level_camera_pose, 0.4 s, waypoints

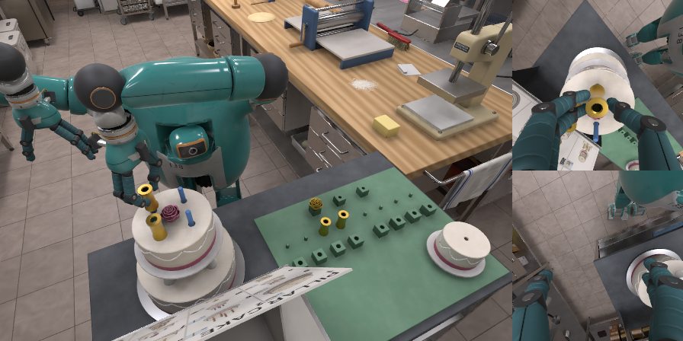R -490 489 558, 0 100 0, 100 0 8, 126, tips 0 -75 146, 12 74 147, -12 74 147. L -235 468 410, 2 100 -2, 38 1 92, 22, tips 0 21 146, 12 -18 146, -12 -18 147. Base. Camera 786, -2 71 71, 100 2 0
R378622389500600500600500508126t500500500i500500500m500500500 L441617353502600498538501592022t500500500i500500500m500500500 B500500500

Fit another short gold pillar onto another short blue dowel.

L454610356502600499528501596043t500510500i500489500m500489499
